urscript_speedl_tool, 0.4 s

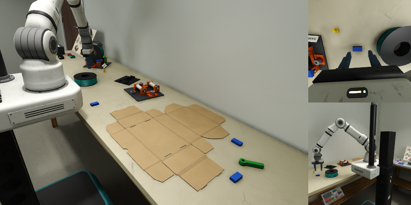R -423 403 1291, 3 100 3, 4 2 -100, 53. Base. Camera 1294, 2 46 89, 100 -5 0

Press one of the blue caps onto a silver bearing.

speedl(in_tool([-0.022, -0.018, 0.032, -0.06, -0.06, 0.13]), a=5)
rq_move(133)
set_base([0.000, 0.000, 0.000])
